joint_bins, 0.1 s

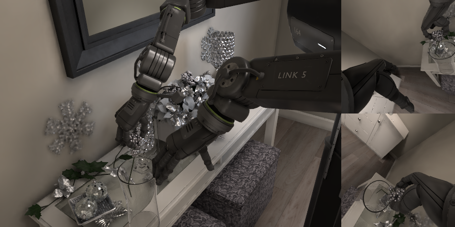R joints 85 9 -106 78 59 -58 46, 570 40 1070, -3 -25 -97, 84 52 -16, 26, tips 13 20 104, 20 58 105, 6 61 105, -9 36 47, -19 35 43. L joints 106 65 -125 127 44 -57 79, 479 242 1130, 0 0 -100, -100 0 0, 81, tips 13 10 103, 18 -89 104, 3 -90 105, -11 -90 102, -24 -88 86. Torso joints 924. Camera 545 682 1525, -9 -85 -52, -99 13 -5

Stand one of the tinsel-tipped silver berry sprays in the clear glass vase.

122 125 127 120 125 133 126 36 128 128 128 128 128 128 128 128 128 128 128 128 128 128 128 128 128 128 128 128 128 128 255 128 128 128 128 128 128 128 128 128 128 128 128 128 128 128 128
